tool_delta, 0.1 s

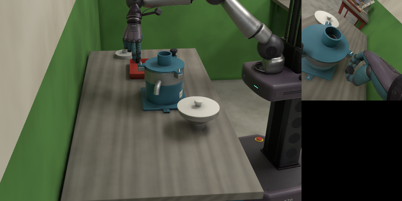R -60 612 1523, 0 100 0, -6 0 -100, 24, tips 15 28 124, 23 67 125, 6 66 125, -10 43 56, -22 42 51. Base. Camera 784, 0 48 88, 100 0 0

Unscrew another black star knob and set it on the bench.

R465476548500499531485t501519495i499490498m500490496r500500500l501499501 B500500500
